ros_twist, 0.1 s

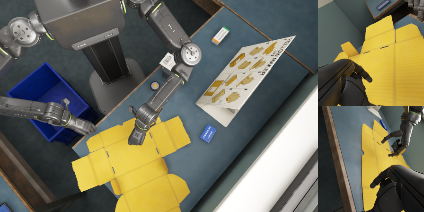R 397 -206 53, 11 -13 -99, 59 81 -4, 33, tips 13 8 105, 12 71 105, 5 36 62, -8 34 56, -18 33 50. L 523 -18 50, -6 0 -100, -60 80 4, 33, tips 13 -8 104, 13 -70 105, 5 -37 63, -8 -34 55, -18 -33 50. Base. Camera 674 27 1045, -24 11 -96, 41 91 1

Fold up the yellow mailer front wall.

right_twist: {linear: {x: 0.119, y: -0.020, z: 0.036}, angular: {x: 0.09, y: 0.20, z: -0.60}}
right_gripper: {position: 0.033}
right_thumb: {thumb_x: 0.000, thumb_y: 0.000, thumb_z: 0.000}
right_index: {index_x: 0.000, index_y: 0.000, index_z: 0.000}
right_middle: {middle_x: 0.000, middle_y: 0.000, middle_z: 0.000}
right_ring: {ring_x: 0.000, ring_y: 0.000, ring_z: 0.000}
right_little: {little_x: 0.000, little_y: 0.000, little_z: 0.000}
left_twist: {linear: {x: 0.050, y: 0.098, z: 0.010}, angular: {x: 0.01, y: 0.12, z: 0.70}}
left_gripper: {position: 0.033}
left_thumb: {thumb_x: 0.000, thumb_y: 0.000, thumb_z: 0.000}
left_index: {index_x: 0.000, index_y: 0.000, index_z: 0.000}
left_middle: {middle_x: 0.000, middle_y: 0.000, middle_z: 0.000}
left_ring: {ring_x: 0.000, ring_y: 0.000, ring_z: 0.000}
left_little: {little_x: 0.000, little_y: 0.000, little_z: 0.000}
cmd_vel: {linear: {x: 0.000, y: 0.000}, angular: {z: 0.00}}
